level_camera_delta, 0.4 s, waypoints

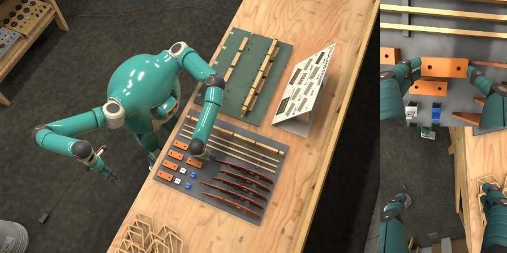R -470 1445 528, 5 100 -1, 84 -5 -55, 126, tips 0 -75 146, 12 74 147, -12 74 147. L -29 1630 668, 10 97 23, 92 0 -40, 73, tips 0 46 145, 12 -44 147, -12 -44 146. Base. Camera 1681, -5 89 45, 100 6 0

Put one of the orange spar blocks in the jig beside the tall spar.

R500500500 L531451549500515500485t500485499i500513499m500513499 B500500500
